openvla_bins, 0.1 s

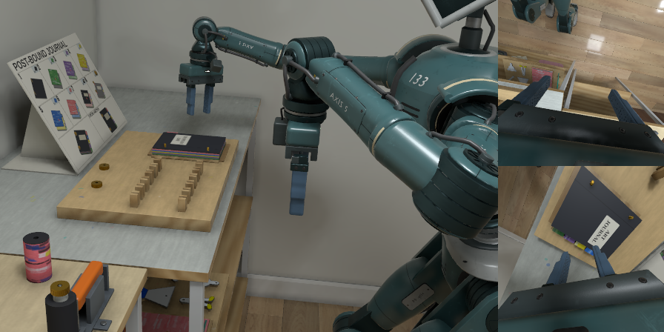R -133 -150 1606, -10 94 32, -75 14 -65, 43. L 78 38 953, -4 92 39, -12 38 -92, 110. Base. Camera 586, 5 -93 -37

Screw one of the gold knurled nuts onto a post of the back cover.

128 128 128 131 110 119 100 128 128 128 128 128 128 255 128 128 128
